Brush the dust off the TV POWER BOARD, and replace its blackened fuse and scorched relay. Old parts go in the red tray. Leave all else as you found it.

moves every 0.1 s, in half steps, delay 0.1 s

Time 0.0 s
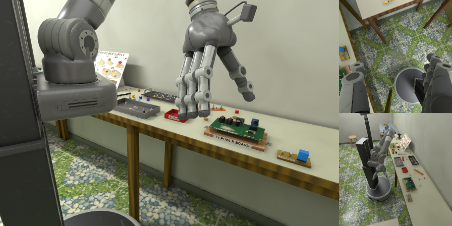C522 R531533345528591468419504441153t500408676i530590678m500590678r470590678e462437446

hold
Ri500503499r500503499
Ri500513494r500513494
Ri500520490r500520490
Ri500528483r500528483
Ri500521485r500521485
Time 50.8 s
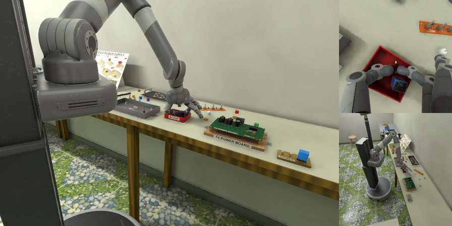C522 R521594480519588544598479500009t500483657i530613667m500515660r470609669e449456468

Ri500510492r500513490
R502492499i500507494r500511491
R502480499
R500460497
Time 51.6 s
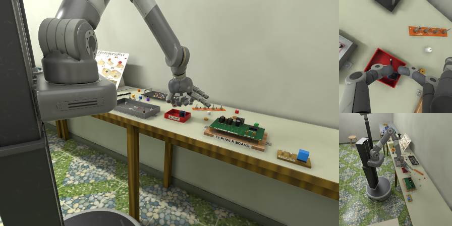C522 R525577475518589542598485490010t500483657i530624657m500515660r470624657e448441456

R573472435498544525500e547500487
R579490429498548525500e558518501
R579500427496548524500e562532509
R578504428495548522500e563540513
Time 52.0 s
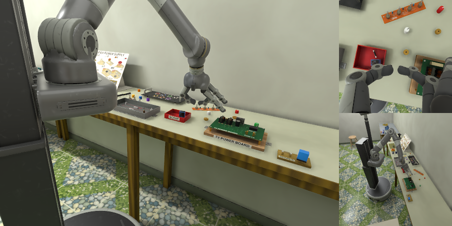C522 R542574459514593534590502456010t500483657i530624657m500515660r470624657e460444455

R578504428497550521500e564544512
R578506428495550519500
R579506427494550518500
R578504428494550518500
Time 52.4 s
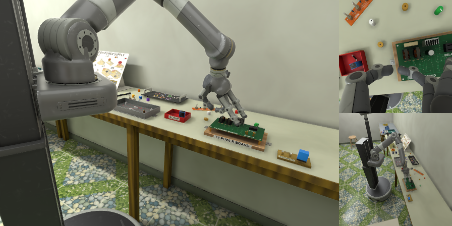C522 R559575443511596526565513425010t500483657i530624657m500515660r470624657e475455457

R576504429494552518500e567558496
R578506428493552514500e566562495
R578506428493552514500e568562488
R578504428492552512500e569562480
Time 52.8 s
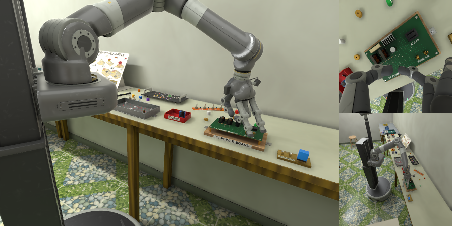C522 R576576427507598517529515405010t500483657i530624657m500515660r470624657e490468455

R578506428493552511500e567560471
R578506428492552509500e567566465
R578506428491552508500
R578508428491552508500
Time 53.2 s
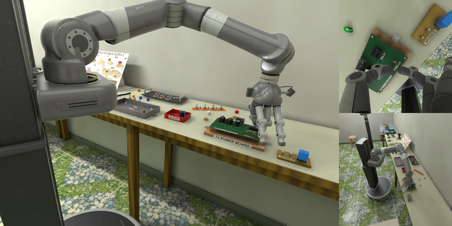C522 R593577411503600509488509401010t500483657i530624657m500515660r470624657e506482447

R578512428489552506500
R569522436491546505500
R555530450494536502500
R537528467494524499500
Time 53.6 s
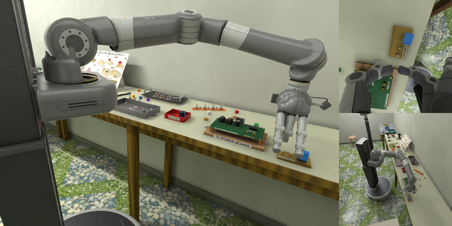C522 R608582396499600501455501411010t500483657i530624657m500515660r470624657e518496432

R519522485497512497500
R507516496500506497500
R503508500
R502504499
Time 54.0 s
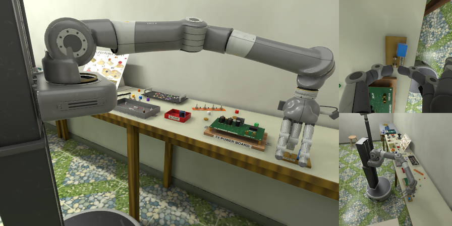C522 R611586394500600500449500414010t500483657i530624657m500515660r470624657e520500429

hold
R498500501
hold
hold
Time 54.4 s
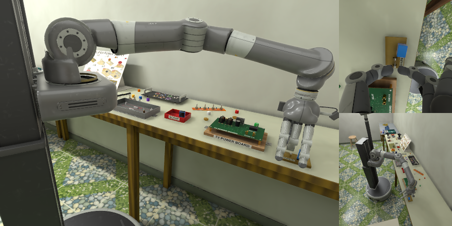C522 R611586394500600500449500414010t500483657i530624657m500515660r470624657e520500429

R500510500t500497500m500503500
R500520500e501518502
R500526500
R500524500500498500500
R500520500
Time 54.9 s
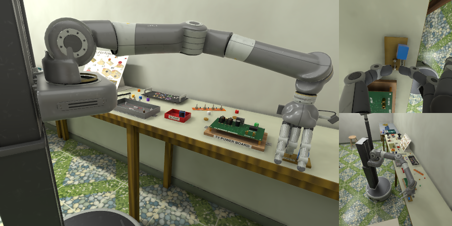C522 R611591394500600500449500414015t500480658i530624657m500518660r470624657e521503429

R500514500
R500510500
hold
R500502500
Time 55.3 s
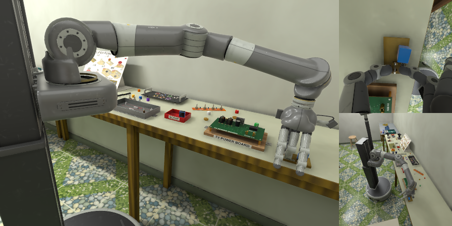C522 R611594394500600500450500413015t500480658i530624657m500518660r470624657e521505429

hold
R500500500
hold
Rt500505500m500496500
Rt500506500m500495500
Rm500495500
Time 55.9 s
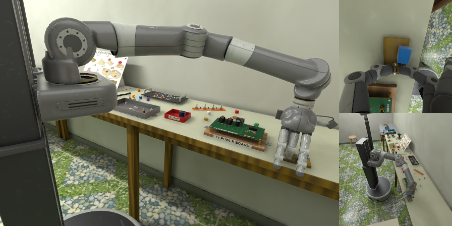C522 R611594394500600500450500413010t500483658i530624657m500515660r470624657e521505429

Rt500504500m500495500
Rt500503500m500495500
Rt500503500m500495500
Rt500499500m500499500
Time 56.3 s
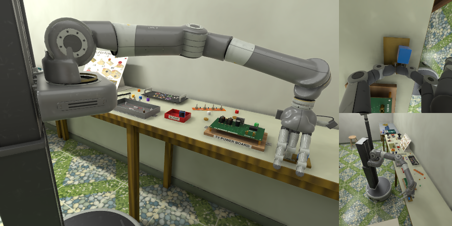C522 R611594394500600500450500413001t500486658i530624657m500511660r470624657e521505429

Rt500501498i500498502m500496497r500498502
R500498500i500496503r500496504
R500490500t500504498m500495497r500495505
R498476501t500503499i500497502m500497499r500494505
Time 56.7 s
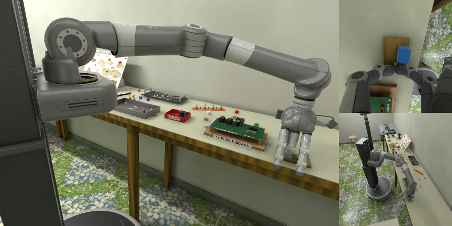C522 R611593394500600500450500413000t500486657i530620661m500509659r470622660e521504429

R488458510i500496503m500496499r500498502
R474444524t500503499i500495504m500495498
R452446545t500504498i500495504m500494497r500499501e461460563
R436458561i500496503m500493497r500499501
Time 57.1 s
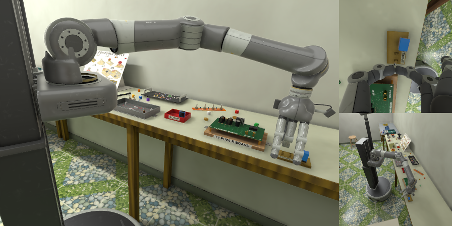C522 R605582399501600501450501413000t500487657i530616664m500509660r470619662e515496438

R428472570
R427484568t500506497i500497502m500492495r500499501
R436502558i500497502m500491495r500498501
R453514544t500507496i500496502m500490494
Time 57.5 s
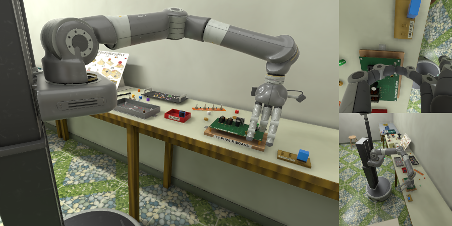C522 R590579414501600501450501413000t500487657i530612666m500509660r470617664e502489454

R472520526
R488518510t500508496i500497502m500488493r500495504
R497512503i500498502r500492505e501518504
R500508500t500508495i500497502m500487492r500493504e501512502
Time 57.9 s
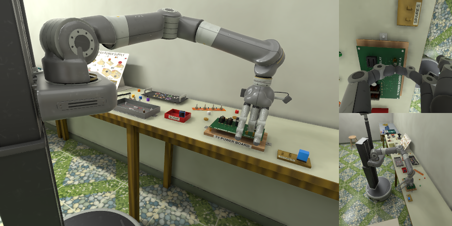C522 R586582417500600500450500413000t500487658i530609669m500509660r470612667e499491458

hold
Rt500509495i500497502m500485491r500496502
hold
Rt500510494i500497502m500484490r500496503
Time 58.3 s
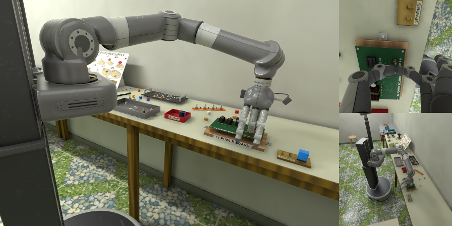C522 R586583417500600500450500413000t500487658i530606671m500509660r470606670e499491457

hold
R501504502500502500500t500511493i500497502m500483488r500497502
R501508502500504500500i500497502m500482488r500496502
R501510502
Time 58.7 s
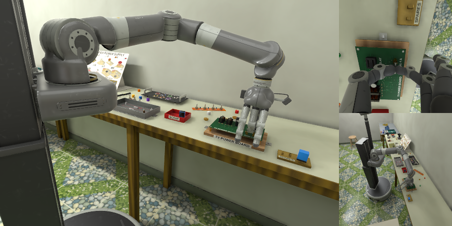C522 R586584417500600500449500414000t500487658i530603673m500509660r470603672e499492457

R500510500500502500500t500512492i500497501m500480487r500497502
hold
Rt500513492i500497501m500479486r500497502
hold
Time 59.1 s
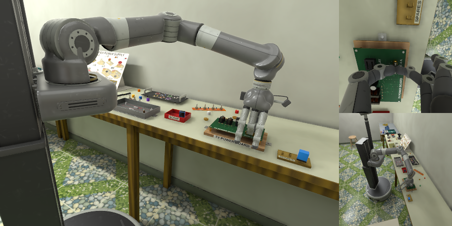C522 R586585417500600500448500415000t500488658i530599674m500509660r470599675e499493457

Rt500514491i500497502m500478484r500498501
hold
hold
R498508501i500498501r500498501
R498516501
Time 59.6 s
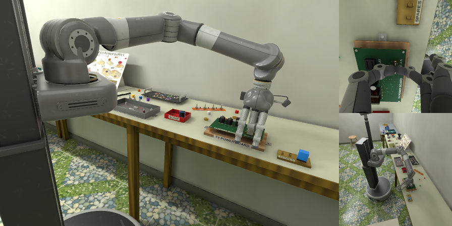C522 R586585417500600500448500415000t500488658i530596676m500509660r470598675e499493458

R498520501
R498522501
R498520501
hold
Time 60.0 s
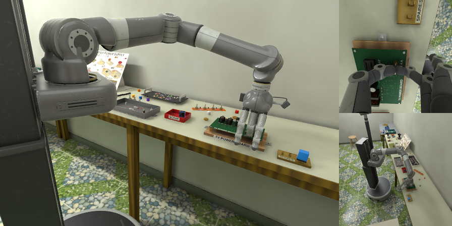C522 R586586418501600500448501415000t500488656i530596676m500510659r470596676e499494458

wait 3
R499510498
R499502498
R500498500
R498496501
hold
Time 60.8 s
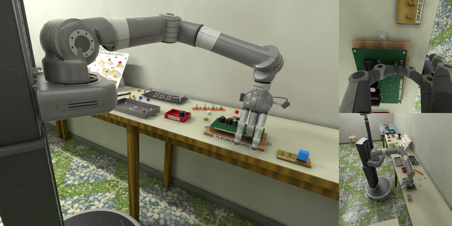C522 R586586418500600500448500415000t500488657i530596676m500509660r470596676e499493458

R500496500
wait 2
Rt500507496m500488493
Rt500500499m500499500
Rt500498500m500501500
Rt500497500m500503500
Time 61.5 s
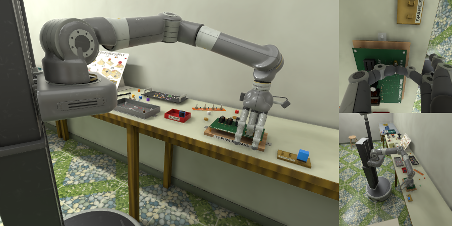C522 R586586417500600500448500415000t500488658i530595676m500510660r470596676e499493457

Rt500496500m500504500
Rt500494500i500508496m500507500r500508496
Ri500517490r500516490
Ri500518489r500516490
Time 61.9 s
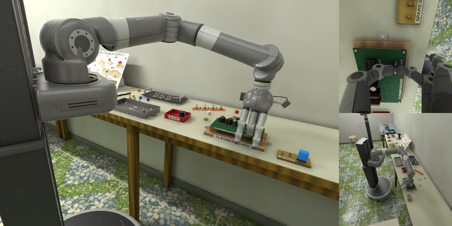C522 R586586418500600500448500415009t500483658i530599674m500515660r470600674e499493457

Ri500516489r500516489
Ri500513490r500513490
R500494500i500510492r500510492
R499482498i500507495r500506495
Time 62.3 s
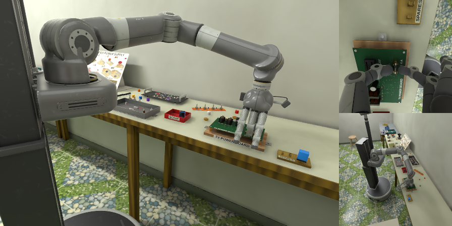C522 R586586418500600500448500415013t500481657i530619661m500517660r470619661e499493457

R506466492r500504497
R522454477500502500500
R542454457
R560466440500504500500e554506443
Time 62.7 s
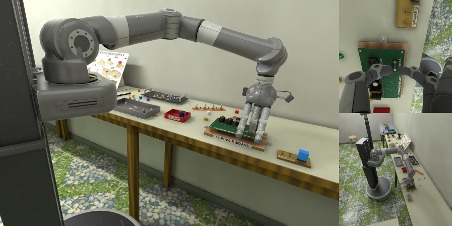C522 R589578414500600500447500415013t500481657i530624657m500517660r470625657e503488452

R570478431500506500500
R572490427500506500500
R571496426
R571500429502504499500
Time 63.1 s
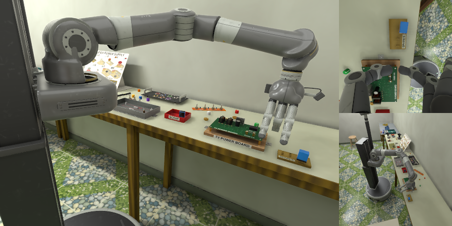C522 R605573399499600500444499417013t500481657i530624657m500517660r470625657e516492435

R563510438500506497500
R550520451500504497500
R533524470
R517522486
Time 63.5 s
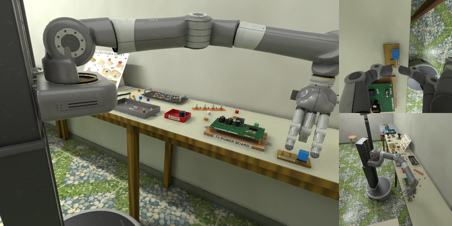C522 R617576386499600500442499419013t500481657i530624657m500517660r470625657e525499417

R507516496
R502510499
R500504500
hold
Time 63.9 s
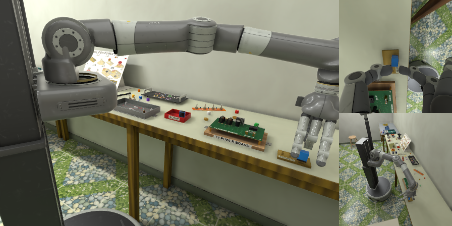C522 R619579385500600500442500419013t500481657i530624657m500517660r470625657e525500416

hold
hold
R500508500500498500500t500496501m500504500
R500516500500496500500t500494501m500505500
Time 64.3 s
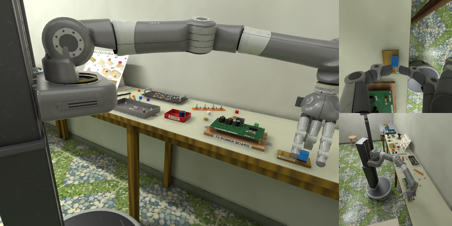C522 R619580385500600500442500418015t500480658i530624657m500518660r470625657e525500416

R501524502500494500500t500495500
R501526502500494500500
R500522500
R500514500
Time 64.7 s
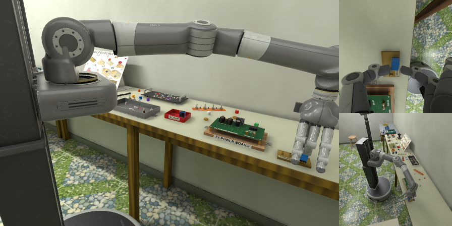C522 R619585385500600500445500416023t500476658i530624657m500522660r470625657e526503416

R498508501e499512506
hold
R500502500
hold
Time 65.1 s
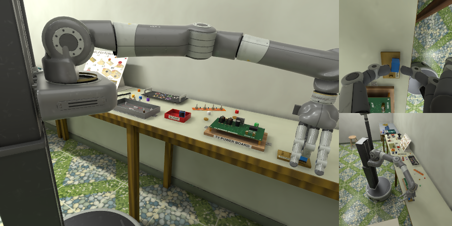C522 R619586386500600500445500416024t500476657i530624657m500522660r470625657e526504416

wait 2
Rt500505500m500495499
Rt500506500
Rm500495500
Rt500504500m500495500
